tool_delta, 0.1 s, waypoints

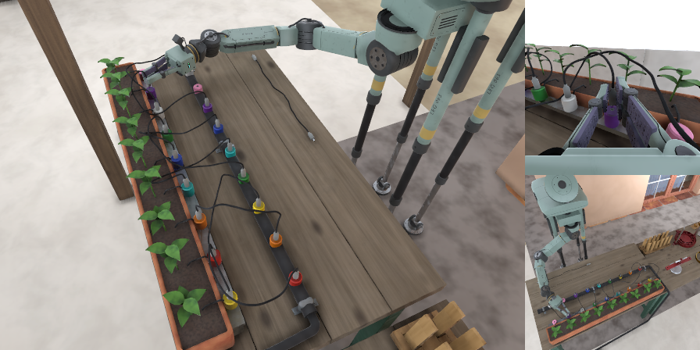R -349 716 973, -70 3 -72, -72 -1 70, 11. Base. Camera 841, 0 78 63, 100 0 0

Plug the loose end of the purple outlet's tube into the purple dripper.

R485499500500500500489 B500499500
